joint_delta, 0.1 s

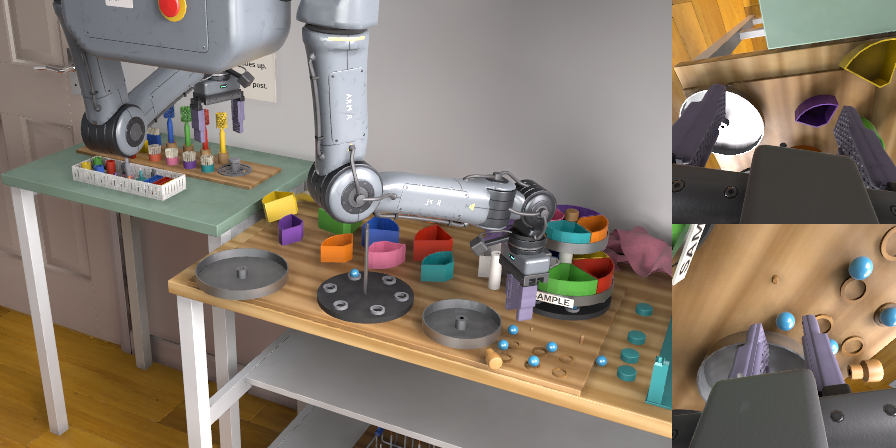R joints -2 -3 38 85 7 -82 1, 328 -472 67, 0 0 -100, -70 -71 0, 31. L joints 4 0 3 108 -1 -112 69, 439 266 257, 0 0 -100, 95 -32 0, 94. Torso joints 757. Base. Camera -1008 -799 830, 81 43 -41, 47 -88 1

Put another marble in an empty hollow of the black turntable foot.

R501500499491500509501500 B500500500
